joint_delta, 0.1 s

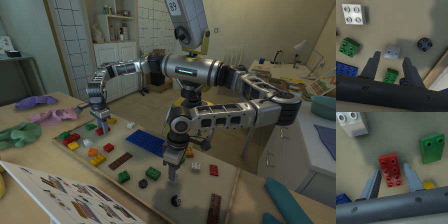R joints 64 61 -71 107 -103 89 -127, 421 -285 27, 0 1 -100, -16 -99 -1, 46. L joints 90 37 -98 94 -90 83 -25, 470 156 60, 0 0 -100, 99 14 0, 46. Torso joints 314. Base. Camera 802 303 493, -76 -43 -49, -51 86 5

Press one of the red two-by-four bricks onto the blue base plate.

R500499500498500501500460 B500500500
